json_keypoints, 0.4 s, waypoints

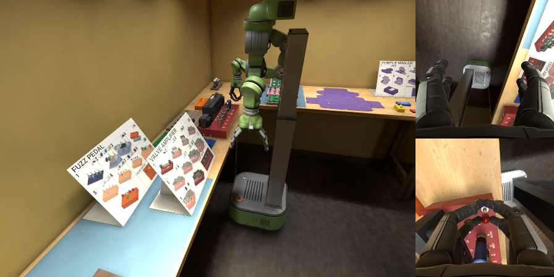R 245 -201 114, 0 1 -100, -99 16 0, 0, tips 19 -8 146, 18 6 146, -18 16 146, -18 -13 146. L 43 573 203, 0 0 -100, 99 12 0, 126, tips 18 74 147, 18 -74 147, -18 -74 147, -18 74 147. Base. Camera -44 1382 722, 28 -81 -51, -95 -30 -4
{"right": {"points": [244.7, -202.0, 233.8, 255.1, -202.8, 113.8, 235.3, -199.6, 113.7], "thumb": [18.6, -7.5, 146.2], "index": [18.4, 5.6, 146.2], "middle": [-18.4, 16.5, 146.4], "ring": [-18.4, -13.4, 146.4]}, "left": {"points": [42.9, 573.3, 322.7, 115.8, 582.0, 202.9, -29.3, 565.0, 202.5], "thumb": [18.4, 74.0, 146.6], "index": [18.4, -74.1, 146.5], "middle": [-18.4, -74.1, 146.5], "ring": [-18.4, 74.1, 146.5]}, "base": [0.0, 0.0, 0.000]}

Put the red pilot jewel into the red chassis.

{"right": {"points": [243.9, -202.6, 228.2, 254.0, -203.5, 108.2, 234.2, -200.4, 108.2], "thumb": [18.6, -5.0, 145.2], "index": [18.4, 1.5, 144.2], "middle": [-18.4, 11.3, 145.3], "ring": [-18.4, -8.5, 145.2]}, "left": {"points": [43.6, 573.4, 322.7, 116.3, 582.0, 202.8, -28.8, 565.0, 202.6]}}
